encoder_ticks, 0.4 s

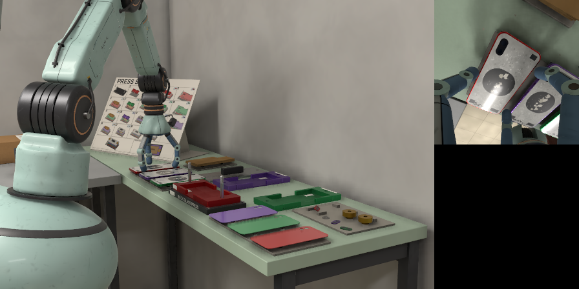R joints -25 30 98 -7 43 143, 445 217 33, 0 0 -100, -39 -92 0, 95, tips 0 -56 147, 49 28 147, -48 28 147. Torso joints 206. Base. Camera -693 -953 374, 76 62 -17, 63 -78 -2
1765,2393,3162,1973,2535,3670,95,0,-56,147,49,28,147,-48,28,147,206,0,0,2048

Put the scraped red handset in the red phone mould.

1765,2394,3163,1973,2532,3670,79,0,-42,147,39,23,147,-38,22,147,206,0,0,2048
